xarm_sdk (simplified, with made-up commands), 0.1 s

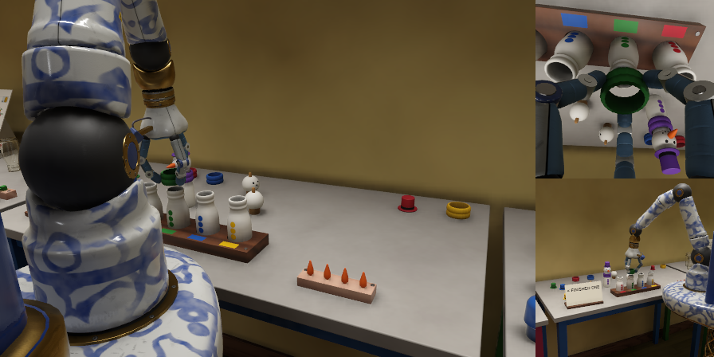R 467 56 135, 10 -2 -99, 71 70 6, 43, tips 0 -30 146, 26 14 146, -25 14 146. Base. Camera -333 -240 392, 94 12 -31, 11 -99 -4
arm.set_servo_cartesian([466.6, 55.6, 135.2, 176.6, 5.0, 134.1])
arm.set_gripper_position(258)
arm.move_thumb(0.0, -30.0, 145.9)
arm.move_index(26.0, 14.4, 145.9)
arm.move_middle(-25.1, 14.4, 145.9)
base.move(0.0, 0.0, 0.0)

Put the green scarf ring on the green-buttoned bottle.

arm.set_servo_cartesian([466.2, 54.7, 132.0, 176.3, 4.7, 134.0])
arm.set_gripper_position(169)
arm.move_thumb(0.0, -14.9, 140.5)
arm.move_index(6.5, 2.9, 136.9)
arm.move_middle(-4.7, 4.8, 136.9)
base.move(0.1, -0.2, 0.0)
